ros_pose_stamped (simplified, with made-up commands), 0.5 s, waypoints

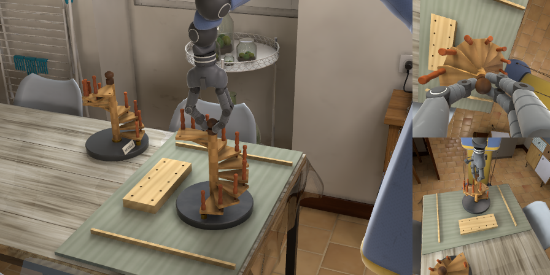R 698 -22 1044, -7 0 -100, -91 -42 6, 13, tips 0 -19 176, 15 17 178, -15 16 177. Base. Camera -166 1087 1735, 55 -69 -46, -79 -61 -3
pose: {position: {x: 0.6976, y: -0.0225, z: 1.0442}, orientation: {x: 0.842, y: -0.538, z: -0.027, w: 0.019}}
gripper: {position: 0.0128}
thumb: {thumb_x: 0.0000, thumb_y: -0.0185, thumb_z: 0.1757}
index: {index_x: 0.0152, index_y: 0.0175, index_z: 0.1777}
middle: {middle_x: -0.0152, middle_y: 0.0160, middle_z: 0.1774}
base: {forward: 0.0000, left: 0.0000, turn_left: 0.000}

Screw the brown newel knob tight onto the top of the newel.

pose: {position: {x: 0.6986, y: -0.0261, z: 1.0437}, orientation: {x: 0.508, y: -0.860, z: -0.033, w: 0.006}}
gripper: {position: 0.0000}
thumb: {thumb_x: 0.0000, thumb_y: -0.0041, thumb_z: 0.1698}
index: {index_x: 0.0152, index_y: 0.0047, index_z: 0.1729}
middle: {middle_x: -0.0152, middle_y: 0.0062, middle_z: 0.1735}
base: {forward: 0.0000, left: 0.0001, turn_left: 0.000}
